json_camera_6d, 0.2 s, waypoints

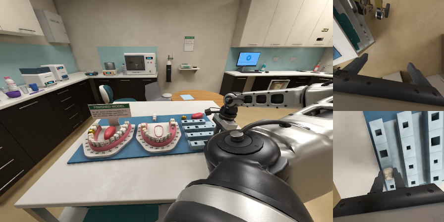R 250 136 554, -14 88 45, -10 -47 88, 26. L -444 119 -125, 0 88 47, -53 40 -75, 110. Base. Head -58 28. Camera 1287, 0 -88 -47
{"right": {"position": [0.250, 0.136, 0.554], "rotation": [-0.985, -0.075, -0.153, -0.101, -0.468, 0.878], "gripper": 0.026}, "left": {"position": [-0.444, 0.119, -0.125], "rotation": [0.850, 0.248, -0.465, -0.527, 0.398, -0.751], "gripper": 0.110}, "base": [0.000, 0.000, 0.000], "head": [-1.014, 0.488]}

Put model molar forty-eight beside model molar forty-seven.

{"right": {"position": [0.249, 0.109, 0.539], "rotation": [-0.985, -0.074, -0.153, -0.101, -0.468, 0.878], "gripper": 0.000}, "left": {"position": [-0.444, 0.119, -0.125], "rotation": [0.850, 0.248, -0.465, -0.527, 0.398, -0.751], "gripper": 0.110}, "base": [0.000, 0.000, 0.000], "head": [-1.013, 0.488]}
